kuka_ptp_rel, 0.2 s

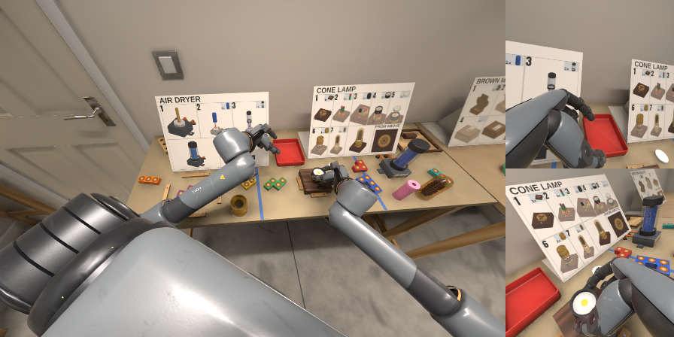R joints 30 42 -60 113 3 -57 126, 574 -10 68, 26 65 -71, 88 -46 -10, 26, tips 17 15 124, 26 72 125, 6 45 63, -14 43 56. L joints -2 33 -20 136 3 -69 95, 536 177 171, 46 -57 -68, -78 -63 1, 31, tips 17 -13 123, 26 -79 125, 6 -44 75, -13 -40 67. Torso joints 699. Base. Head 28 52. Camera 116 36 587, 54 29 -79, 48 -88 0

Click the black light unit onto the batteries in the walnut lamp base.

R: PTP_REL {A1 -0.11, A2 -0.07, A3 -0.40, A4 -0.55, A5 -0.52, A6 0.56, A7 0.42}
R: GRIP(11.4)
L: GRIP(31.4)
